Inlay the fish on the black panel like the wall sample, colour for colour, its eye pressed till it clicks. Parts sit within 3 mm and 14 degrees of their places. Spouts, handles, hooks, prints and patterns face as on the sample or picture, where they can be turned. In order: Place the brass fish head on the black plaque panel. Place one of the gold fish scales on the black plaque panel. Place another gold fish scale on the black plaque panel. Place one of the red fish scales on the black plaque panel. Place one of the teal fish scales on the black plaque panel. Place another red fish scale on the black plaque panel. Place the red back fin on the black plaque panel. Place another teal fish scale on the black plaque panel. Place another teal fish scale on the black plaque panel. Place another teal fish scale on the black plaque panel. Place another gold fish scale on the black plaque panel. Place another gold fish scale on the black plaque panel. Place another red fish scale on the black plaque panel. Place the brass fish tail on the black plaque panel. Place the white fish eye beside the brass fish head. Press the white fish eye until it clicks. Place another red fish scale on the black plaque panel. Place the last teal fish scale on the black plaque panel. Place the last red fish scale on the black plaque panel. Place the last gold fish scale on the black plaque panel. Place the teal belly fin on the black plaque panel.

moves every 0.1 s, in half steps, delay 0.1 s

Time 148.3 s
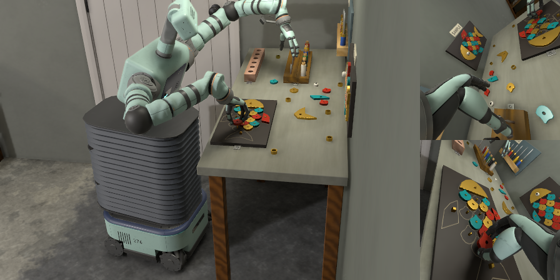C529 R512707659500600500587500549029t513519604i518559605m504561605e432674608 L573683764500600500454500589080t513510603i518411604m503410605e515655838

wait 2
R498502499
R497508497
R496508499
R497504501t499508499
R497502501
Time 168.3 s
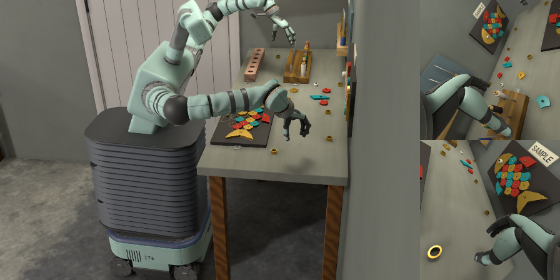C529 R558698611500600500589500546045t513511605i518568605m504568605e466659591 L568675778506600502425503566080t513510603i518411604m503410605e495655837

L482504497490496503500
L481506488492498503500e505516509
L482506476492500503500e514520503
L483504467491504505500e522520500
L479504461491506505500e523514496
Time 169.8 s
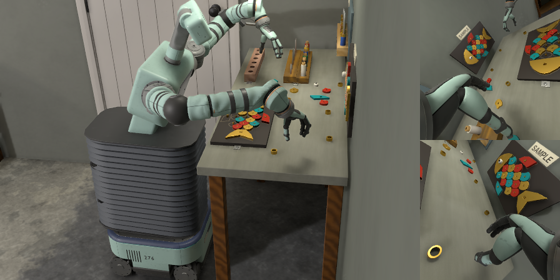C529 R558698611500600500589500546045t513511605i518568605m504568605e465659591 L551678749498600493435504576080t513510603i518411604m503410605e510662833

L477494476505506498500e515486484
L479494481505504498500e515488484
L484496485505504498500e511488487
L488496491
L491496494501502498500
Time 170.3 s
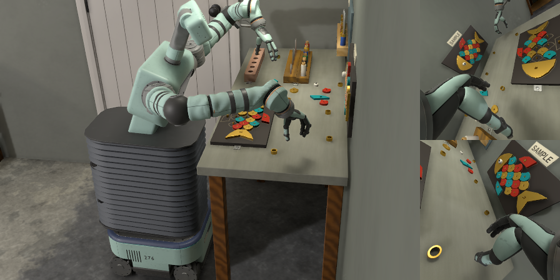C529 R558698611500600500589500546045t513511605i518568605m504568605e465659591 L546678743500600499439500579080t513510603i518411604m503410605e513658830

hold
hold
hold
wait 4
L503500503500498500500t500495501i500505501m500505500
L509502504500494500500t500490501i500510501m500511500
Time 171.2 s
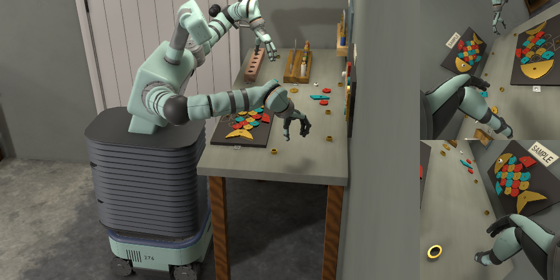C529 R558698611500600500589500546045t513511605i518568605m504568605e465659591 L545678742500600500439500580080t513510603i518411604m503410605e513657829

L517506505500488500500t500489501i500512501m500512500
L526510506500482500500t500488500i500512500m500512500
L538516506500474500500t500489500i500511500m500512500
L548520508500468500500t500489500i500511500m500512500
L552522510501466498500t500488500i500511500m500512500
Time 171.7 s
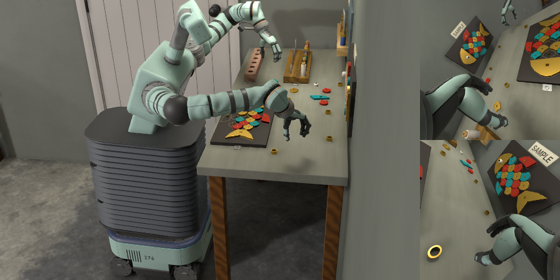C529 R558698611500600500589500546045t513511605i518568605m504568605e465659591 L552681743500600500429500570054t513495605i518428606m503427605e515658828

L550520509501468498500t500498500i500501500m500501500
L550520509500468500500t500494499i500503499m500501499
L552522510501466498500t500498500i500504500m500504500
L552522510501466498500t500496500m500505500
L550522509501466498500t500501500i500501500m500499500
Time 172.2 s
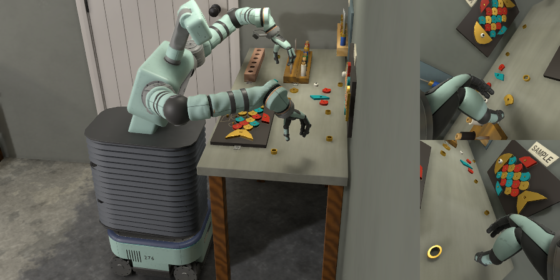C529 R558698611500600500589500546045t513511605i518568605m504568605e465659591 L567688746499600500410500544035t513485604i518437605m504436605e520660824

L550520509501466498500t500495499i500503499m500501499
L552520510501468498500t500498500i500501500m500502500
L552520510500468500500t500498500i500502500m500501500e526506472
L550520509500466500500t500495499i500504499m500502500e527500470
L550520509501466498500t500500501i500499500m500501500
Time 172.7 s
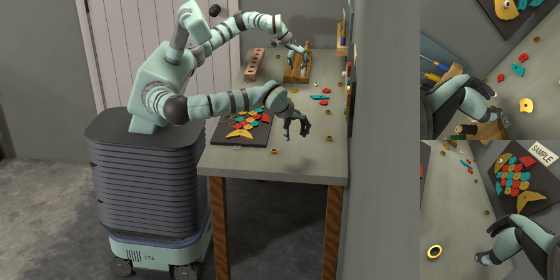C529 R558698611500600500589500546045t513511605i518568605m504568605e465659591 L582694748499600500401499514029t513482604i518441605m504439605e526662818

L552524510501466498500t500501500
L552526510501468498500
L548530508501468498500t500501500
L540536507501472498500
L532538506501478498500
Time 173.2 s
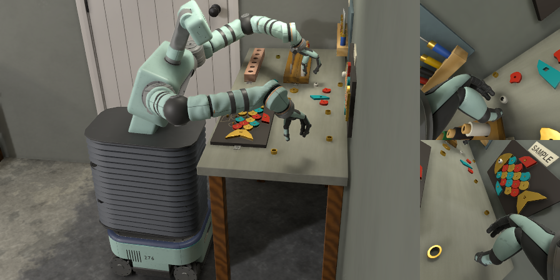C529 R558698611500600500589500546045t513511605i518568605m504568605e465659591 L598703751499600500402499479029t513481604i518440605m504440605e534665808

L522530504501486498500
L511518504499492497500
L501508503
hold
L497498501
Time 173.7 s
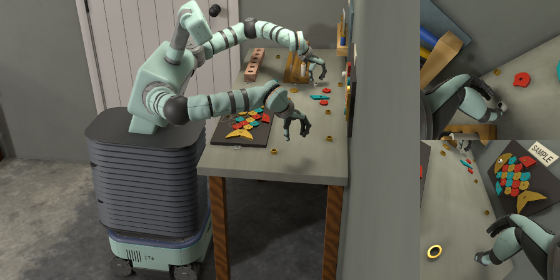C529 R558698611500600500589500546045t513511605i518568605m504568605e465659591 L603710751500600500405500470029t513482604i518440605m504440605e535667806

hold
hold
hold
L498504499
L499512497
L498516499
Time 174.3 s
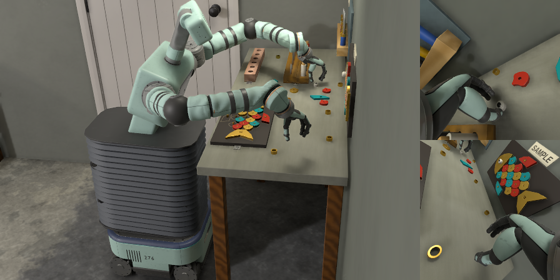C529 R558698611500600500589500546045t513511605i518568605m504568605e465659591 L603711751500600500405500470029t513482604i518440605m504440605e536667806

L497518501t500497500i500502500m500502500
L497516501t500495500i500505500m500504500
L497510501t500495500m500504500
L497504501t500496500i500505500m500504500
Lt500496500i500505500m500504500
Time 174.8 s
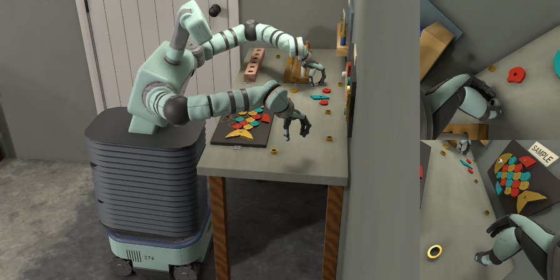C529 R558698611500600500589500546045t513511605i518568605m504568605e465659591 L603716751500600500405500470021t513477604i518444605m504444605e536670806

Lt500496500m500504500
Lt500498499i500501499m500501500
Lt500494499i500503499
R499496504t500502500i500498500m500498500 Lt501490497i500505498m500501499
R503496510t500504500i500497500m500499500
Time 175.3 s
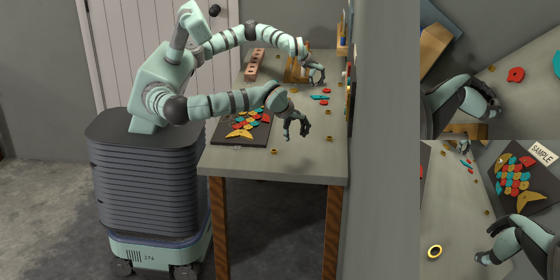C529 R558698611500600500589500546045t513511605i518568605m504568605e465659591 L602716751500600500405500470016t513476604i518448605m504447605e536670806

R507496520t500502500i500498500m500498500 L499498502500500500500i500506498m500502499
R514498536t500503500i500498500 L499490502
R521500551t500499500i500500501 L499482502t501494499i499505499
R528500571500498500500t500499500i500501500 L499474502t500496499i499504499
R535500587 L496468500
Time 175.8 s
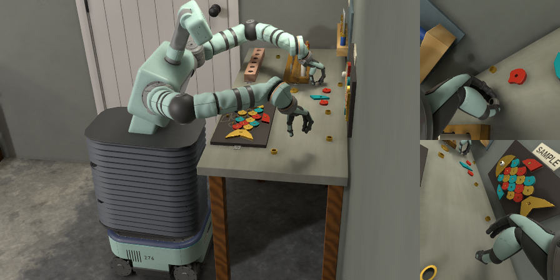C529 R563699620500600500589500546040t513513605i518566606m504566605e469659593 L603714751500600500405500470014t513474604i518448605m503447604e536669806

R537502592 L489464496m500501500
R537502592e561488541 L482462491500502500500t501495499
R539502593501498498500i500499500 L465462480500504500500
R537500592 L450462469500506500500
R538502590 L431476458500510500500
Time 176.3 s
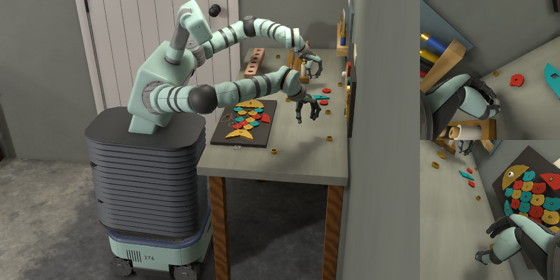C529 R574700645500600500588500547041t513513605i518566605m504566605e485656602 L597705748500600500404500472014t513474604i518448605m503447605e535665806

R538502590500498500500 L417490448500512500500t501493498i500505499m500502499
R538502590 L412498444499512502500t501492498
R538502590e558502570 L411498443499512502500i500506498
R537502592e552502574 L409496443499512502500m500503499
R537500592501498498500e551512578 L408496444501512503500
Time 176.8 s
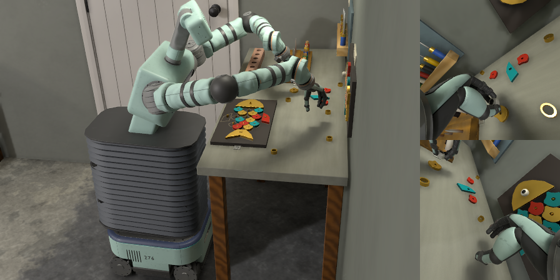C529 R585701670499600499588501548041t513513605i518566605m504566605e501656618 L575703733500600500401500483013t513474604i518448605m503447604e534659804

R539502591e552518587 L409498443501512503500
R540502589e545520593 L409496443499512502500
R538504590e539526597 L411496443499512502500
R535506587501498498500e534530604 L411496443499512502500
R529520574 L409498443499512502500
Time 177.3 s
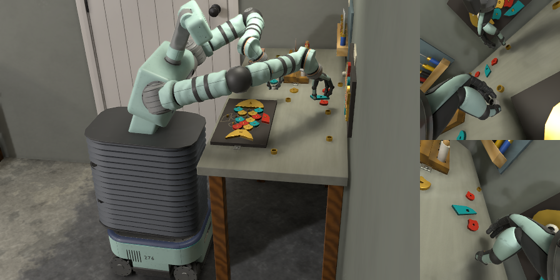C529 R597703698499600500587501550041t513513605i518566605m504566605e515660648 L548703717500600500400500495013t513474604i518449605m503448604e536650789

R523530556 L412496444500512500500
R516528536 L425498451500510500500
R509518521 L440500461499508502500
L458504475499506502500
R497500501 L475508486t500495499i499504499m501501500
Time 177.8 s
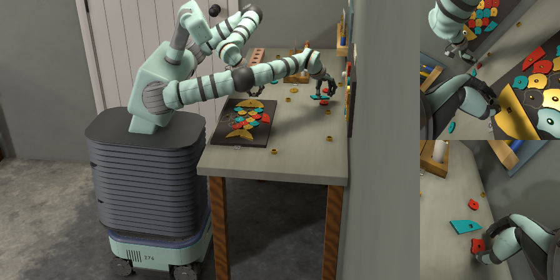C529 R602709708499600500587501550041t513513605i518566605m504566605e517667661 L531703706500600500400500504013t513474604i518449605m503448604e534643774

L488506493
hold
hold
hold
hold
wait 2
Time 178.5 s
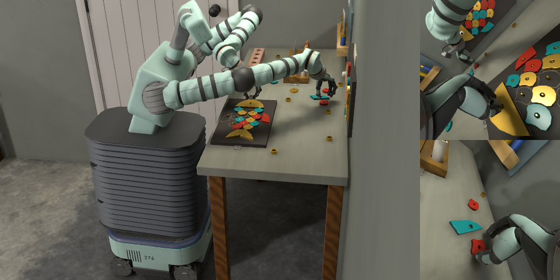C529 R602709708500600500587500550041t513513605i518566605m504566605e517667661 L529705704499600500400499504014t513475604i518448605m504448605e534643771

hold
hold
R493498497 L499496497
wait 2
R494496500
hold
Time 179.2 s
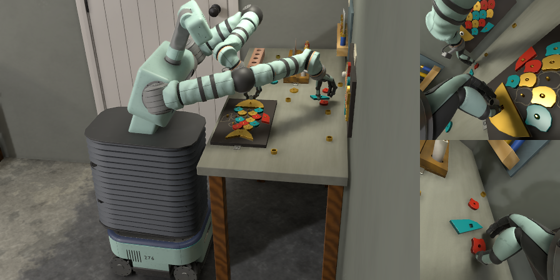C529 R602710707500600500587500550041t513513605i518566605m504566605e517667660 L529705704499600500400499504014t513475604i518448605m504448605e534643771

L496498500
L494504500
L490510498
L492512499
L496510500
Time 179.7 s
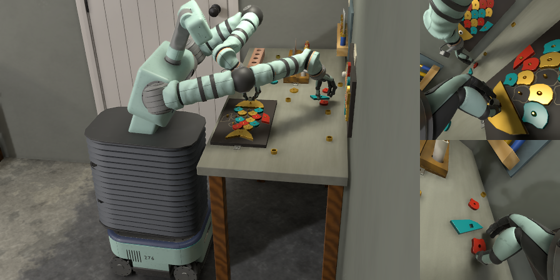C529 R602710707500600500587500550041t513513605i518566605m504566605e517667660 L528707704499600500400499504014t513475604i518448605m504448605e534643770

L498508499
L498508499
hold
L497502501t501495499i500503500
Lt500499500i500501500m500501500
